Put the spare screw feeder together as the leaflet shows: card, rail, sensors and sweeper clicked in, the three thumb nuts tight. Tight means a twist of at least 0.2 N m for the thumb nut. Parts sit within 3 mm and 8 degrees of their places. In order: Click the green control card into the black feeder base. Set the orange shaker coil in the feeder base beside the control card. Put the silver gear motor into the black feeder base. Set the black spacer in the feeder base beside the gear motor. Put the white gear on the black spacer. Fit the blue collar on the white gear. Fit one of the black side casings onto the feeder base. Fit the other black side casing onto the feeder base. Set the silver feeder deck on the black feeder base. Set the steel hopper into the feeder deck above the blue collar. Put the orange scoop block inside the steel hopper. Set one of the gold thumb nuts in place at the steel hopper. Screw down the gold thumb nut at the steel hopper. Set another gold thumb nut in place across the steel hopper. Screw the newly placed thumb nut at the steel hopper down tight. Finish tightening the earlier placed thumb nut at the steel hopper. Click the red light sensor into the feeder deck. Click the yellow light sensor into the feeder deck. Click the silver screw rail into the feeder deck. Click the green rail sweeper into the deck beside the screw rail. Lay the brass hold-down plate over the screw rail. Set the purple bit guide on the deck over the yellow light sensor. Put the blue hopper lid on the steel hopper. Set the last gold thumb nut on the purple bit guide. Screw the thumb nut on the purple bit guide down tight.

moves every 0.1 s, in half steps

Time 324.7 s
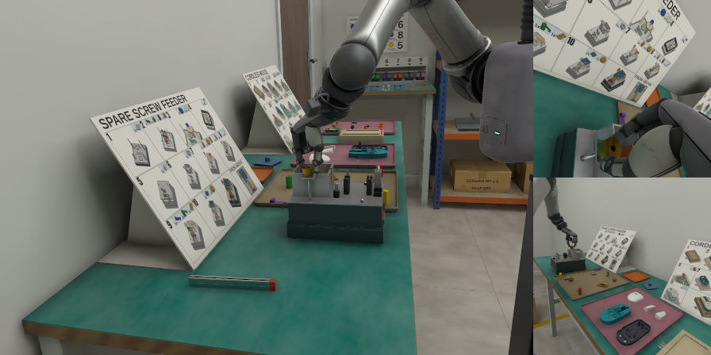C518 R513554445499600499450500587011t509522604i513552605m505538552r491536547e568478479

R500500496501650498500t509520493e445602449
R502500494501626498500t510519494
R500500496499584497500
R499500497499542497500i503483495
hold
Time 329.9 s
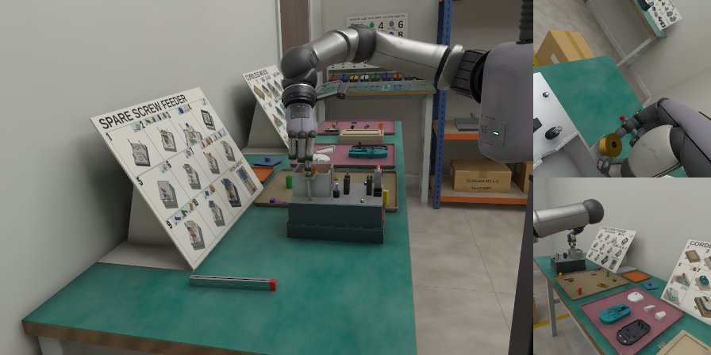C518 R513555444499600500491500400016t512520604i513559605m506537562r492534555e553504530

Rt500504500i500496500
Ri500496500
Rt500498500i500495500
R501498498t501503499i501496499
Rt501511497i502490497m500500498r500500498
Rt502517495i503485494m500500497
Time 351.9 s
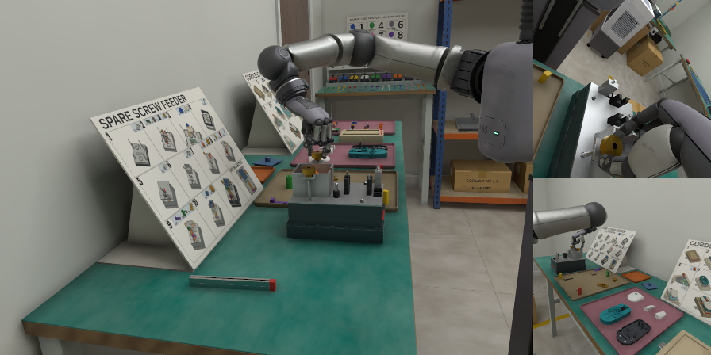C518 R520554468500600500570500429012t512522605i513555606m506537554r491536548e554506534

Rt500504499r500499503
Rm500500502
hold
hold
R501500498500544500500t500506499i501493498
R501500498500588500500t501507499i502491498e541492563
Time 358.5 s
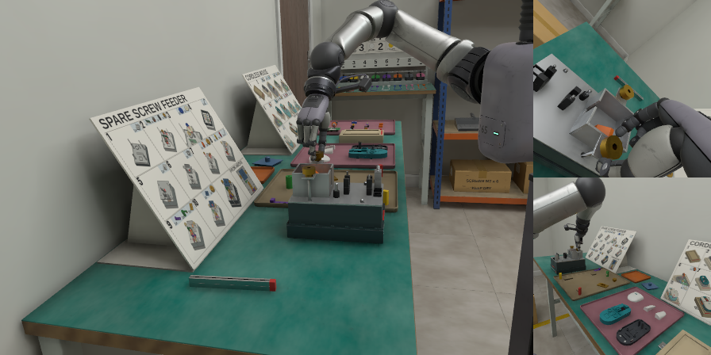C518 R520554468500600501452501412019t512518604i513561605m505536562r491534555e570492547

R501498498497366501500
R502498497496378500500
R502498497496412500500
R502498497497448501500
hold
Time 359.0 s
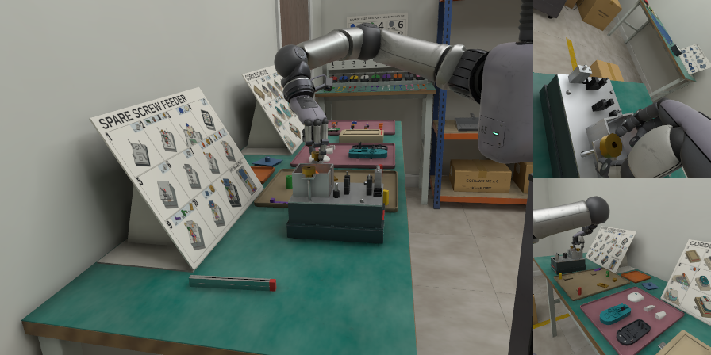C518 R520554468501600500528499404019t512518604i513561605m505536562r491534555e560503543

R503498499
hold
hold
Rt500503500i500498500
Rt500504500i500496500
Ri500496500
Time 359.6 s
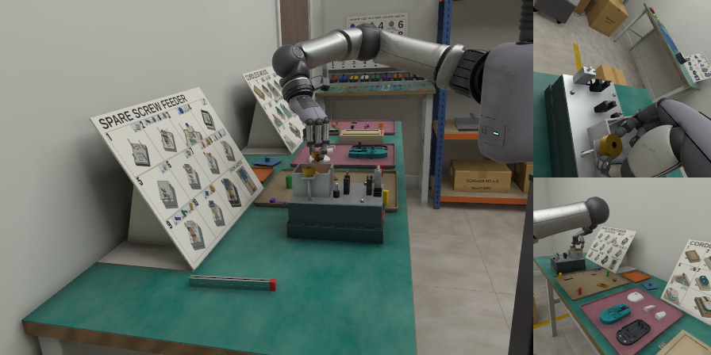C518 R520554468500600499534499406016t512520604i513560605m505536562r491534555e560503542

Rt500504500i500496500
Ri500496500
Rt500503500i500496500
R502498497500504500500t500499500i500499500e500508504
R501500498500540500500t501505499i501495499m500500499
R501500498502582501500t501512497i501489497m500500497r500500497
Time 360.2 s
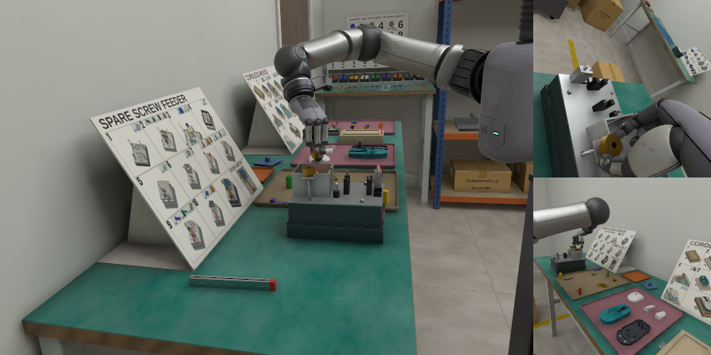C518 R520554468500600500524500403011t513523604i513555605m505536562r491534555e560504543

R503498499500614500500t502517495i502485495
R504498498500626500500i502485495m500500497
R502498497497622501500t502516495i503483494m500500497r500500498
R503498495497616501500r500500498
R503498495497610501500m500500497r500500498
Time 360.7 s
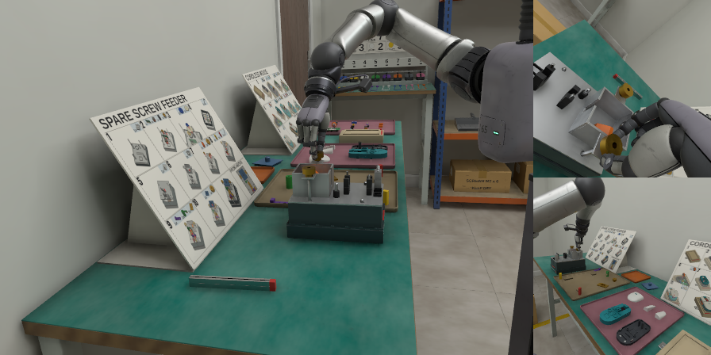C518 R520554468500600501451501413009t511524604i514554605m505537557r491534551e571489546

R503498495497606501500i501485495r500500498
R501498498499604502500e563362348
R501498498499606502500t507517495m500500498r500501498
R500498500500618500500
R500498500500630500500
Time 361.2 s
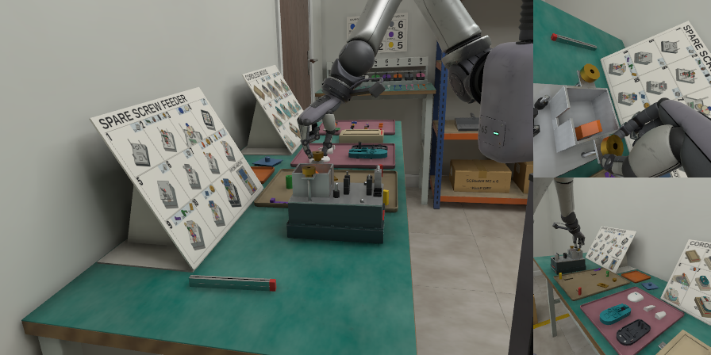C518 R520554468501600500402501478009t511524604i513554605m505537554r491535548e582464519

R499498497501638503500t506517495m500501498r500501498e517476357
R500498496502642504500
R500498496503642502500
R500498496502642501500e472526395
R502500494500642500500
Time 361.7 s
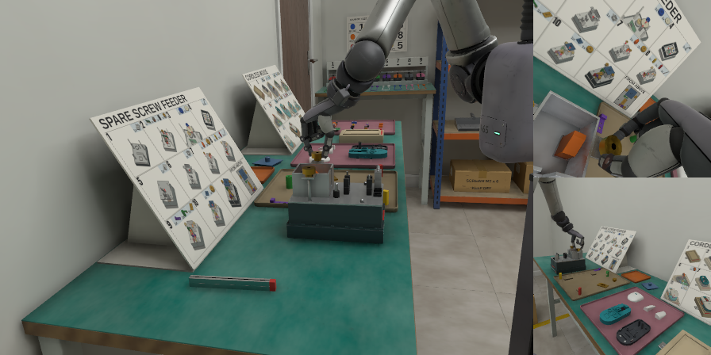C518 R520554468499600500421500561010t512523604i513553605m505538552r491536547e583462493

R502500494501642498500i502487496e448548429
R502500494501642498500e438558444
R502500494501630498500
R502500494501590498500
hold
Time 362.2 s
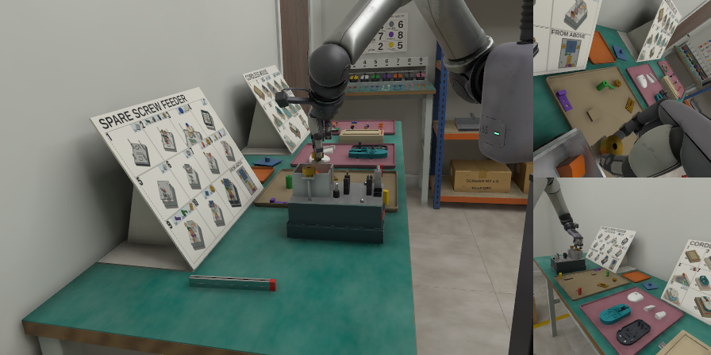C518 R520554468499600500503500600010t511524604i513554605m505538552r491536547e573471482

hold
R500500496499506497500
hold
hold
R499500497499544497500
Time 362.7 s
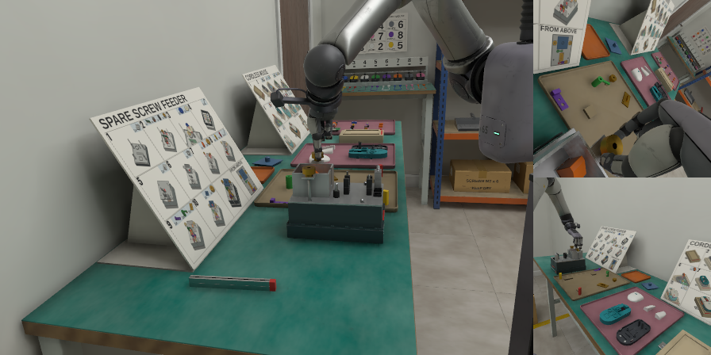C518 R520554468499600500508500600010t512524604i513554605m505538552r491536547e572473481

R499500497499580497500e462536493
R498500496501578498500
R499500497501550498500
hold
hold
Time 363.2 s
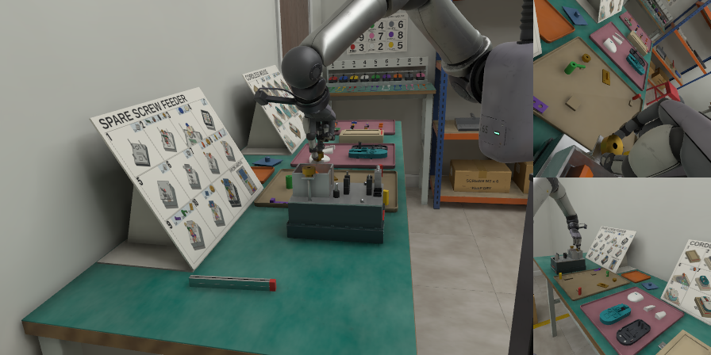C518 R520554468499600501546499589010t512524604i513555605m505538552r491536547e567477480

hold
R499498497
hold
hold
R500500500500500500500
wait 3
Rt503510497i501491497
Rt500502500i500498500
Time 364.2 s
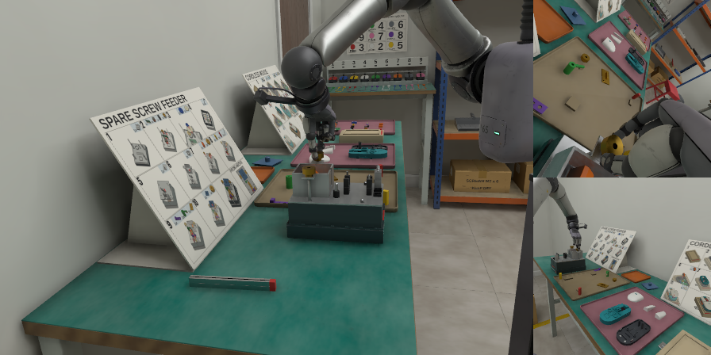C518 R520554468499600501547499588010t511524604i513555605m505538552r491536547e567477480

Rt500499500i500501500
Rt501498500i500503500
Rt501497500i500504500
Rt501496500i500505500m500500502r500499501
Rt501496500m500499505r500499504
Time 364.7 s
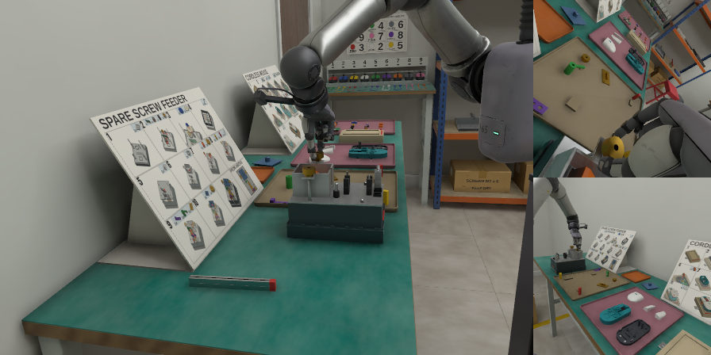C518 R520554468499600501547499588017t511519604i512560606m505538553r491535547e567477480

Rm500498506
Rt501499500m500499506r500499505
Rm500500505r500499505
R501498498500498500500
R502498497498492499500r500500503
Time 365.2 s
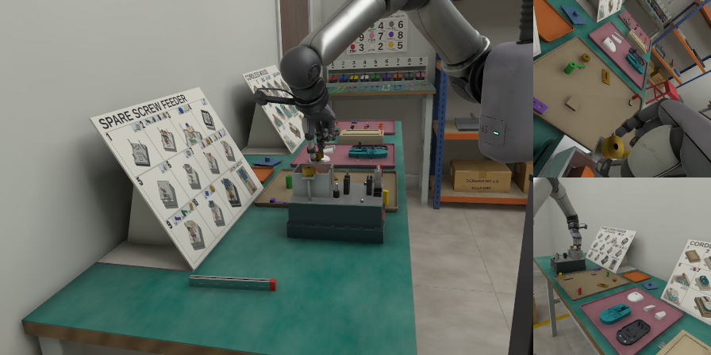C518 R520554468500600501546499589019t512518604i512561605m505536561r491534554e567478480

R502498497497472498500m500500501
R504498498497434498500
R503498499498398499500e542456517
R503498499500372500500
R503496499500362500500e552444545
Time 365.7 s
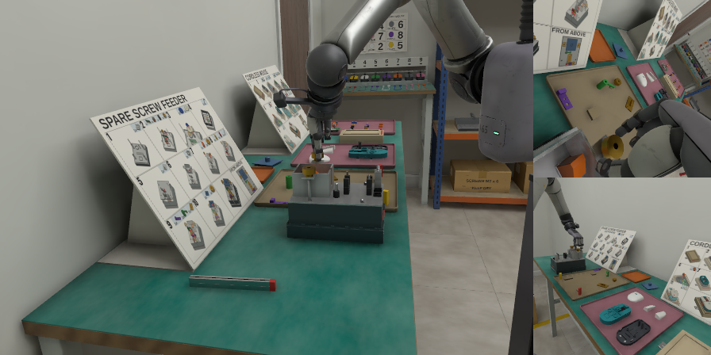C518 R520554468501600500491500600019t512518604i512561605m505536562r491534556e573472482

R501496498500358500500
R501498498500358500500e548452570
R502498497500358500500
R505498496500358500500e533470594
R505498496500358500500
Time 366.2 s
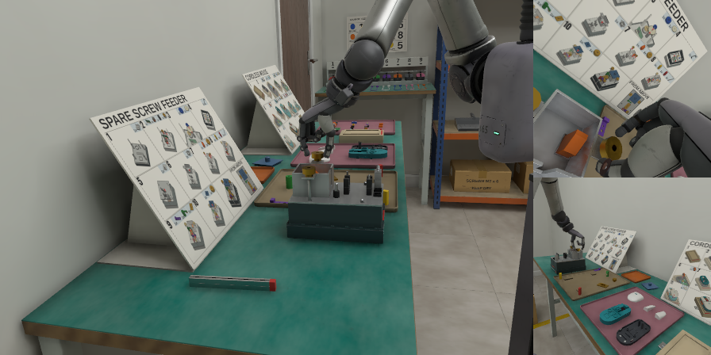C518 R520554468501600501411501547019t512518604i512561606m505536562r491534556e582462496

R504500498500358500500e509496621
R504500498500360500500
R504500498500364500500e477540653
R503500499499376502500e460576673
R500500500499386502500
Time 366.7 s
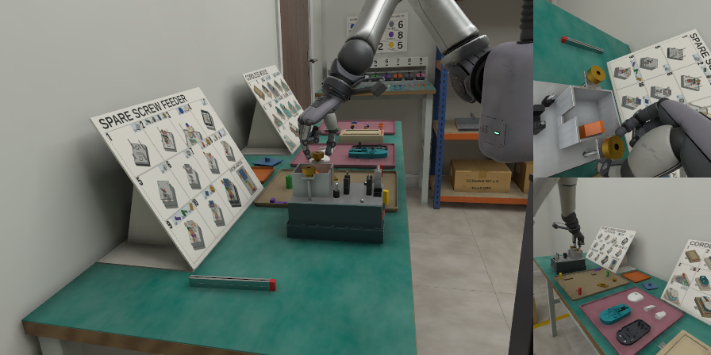C518 R521554467501600501410501456019t512518604i512561605m505536562r491534556e580466523

R497498501499394502500
R497498501499394502500
R499498502499396502500
R501498503499416502500
R502498501499442502500
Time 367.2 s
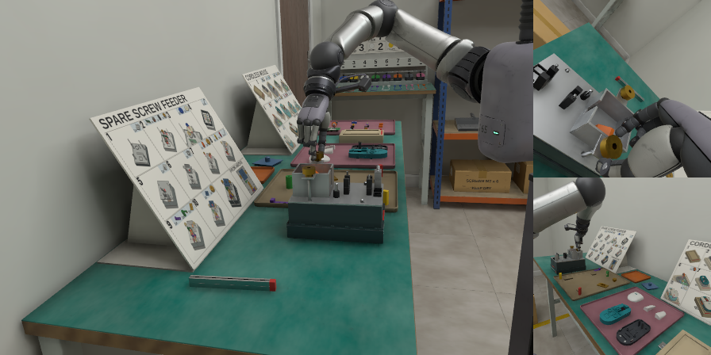C518 R520554468500600501458501409019t512518604i512561605m505536562r491534556e571490547

R501498498499468502500
hold
hold
hold
hold
Rt500503500i500496500
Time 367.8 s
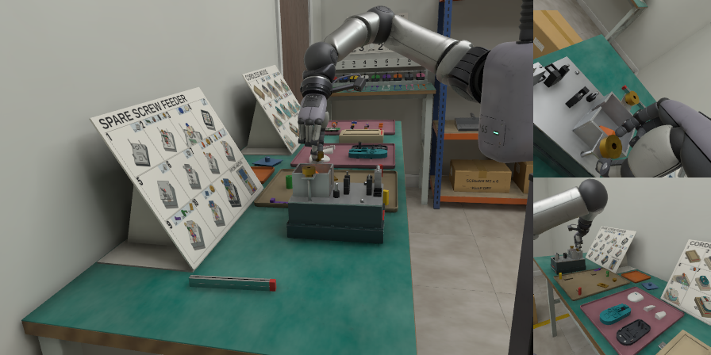C518 R520554468499600501467500406019t512518604i512561606m505536562r491534556e570494548

Rt500505500i500494500
Ri500494500
Rt500504500i500494500
Rt500504500i500494500
Rt500502499i500496499
Rt501508498i502491497m500500499r500500499
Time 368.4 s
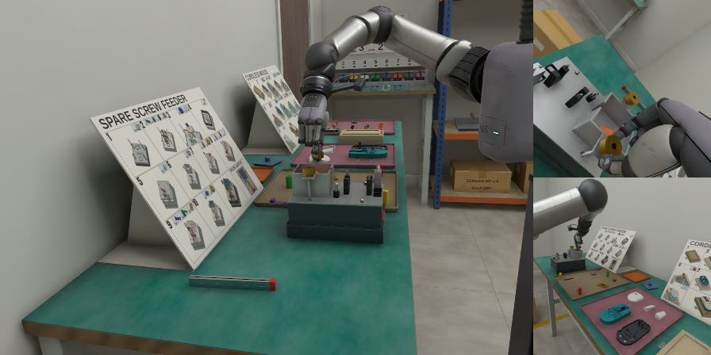C518 R520554468499600501466500406011t512522604i512555606m505536562r491534555e570494548

Rt502515496i503485495m500500497r500500497
R501498498500504500500t502517495i503483494
R503498499500532500500t501517495i502483494m500500497e513474494
R502500497500568500500m500500497r500500498
R502500497500594500500r500500498e546374423
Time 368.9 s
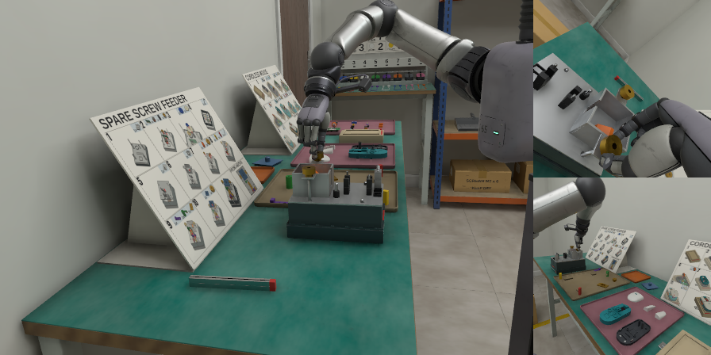C518 R520554468500600501447501415009t512523604i513553605m506536557r491534552e571490547

R502498497500604500500t502517495i503483494m500500497r500500498
R501498498500606500500e567350337
R502498501500612500500t505517495m500500497r500500498
R502498501499616502500e560414323
R502498501499624502500
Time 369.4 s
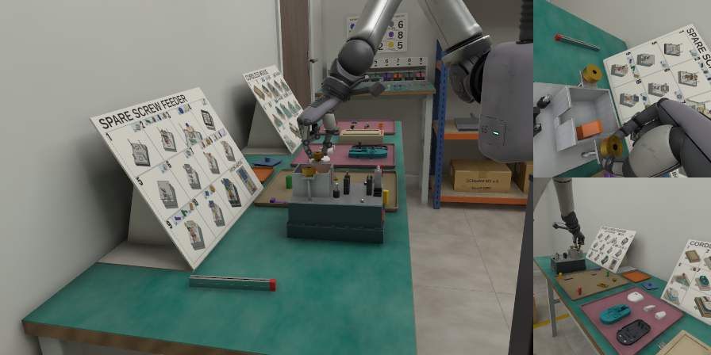C518 R520554468501600501403501475009t510524604i513554605m506536554r491534549e583463517

R500498500501630503500t506517495m500501499r500501498
R501498498501636503500
R502500497502638501500e490512388
R502500497502638501500
R502500497500638500500r500501499e457536426
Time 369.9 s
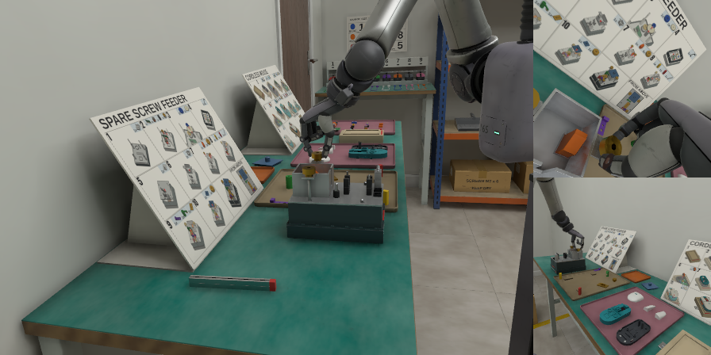C518 R520554468500600500417500556010t512523604i513553605m506537553r491535548e585462492

R503500495500638500500e438546452
R503500495501638498500e430554465
R502500497499638497500
R502500497499638497500
R502500497499638497500e439560476
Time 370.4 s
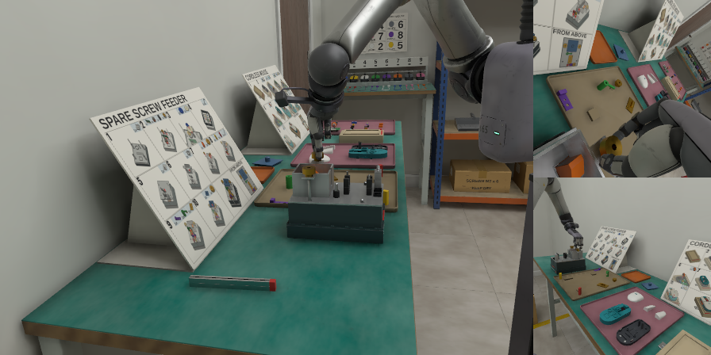C518 R520554468500600499509501600010t511523604i513553605m506537553r491536547e573471483

R500500496499638497500
R500500496499610497500
R500500496501570498500
hold
hold
